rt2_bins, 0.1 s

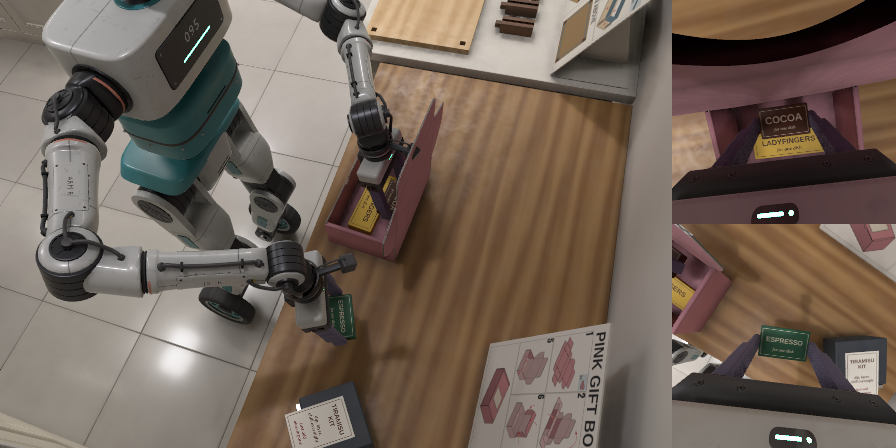R 544 -323 123, 19 10 -98, 46 -89 0, 88. L 546 -3 69, 20 0 -98, -2 -100 0, 88. Base. Camera 779 -613 1133, -27 41 -87, 92 39 -10

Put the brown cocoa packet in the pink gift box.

0 128 128 128 128 128 128 88 128 128 120 127 127 129 88 128 128 128
